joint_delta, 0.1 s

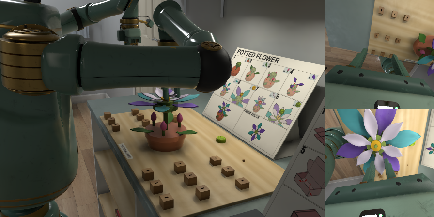R joints 95 18 -74 107 138 -134 -135, 430 -39 186, 2 -1 -100, 100 4 2, 26. L joints 112 64 -84 123 149 -127 -74, 403 281 230, 1 1 -100, 1 -100 -1, 70. Torso joints 278. Base. Camera 97 -823 434, 34 88 -32, 93 -36 -1

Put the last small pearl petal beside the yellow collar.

R493501499502492501499491 B500500500
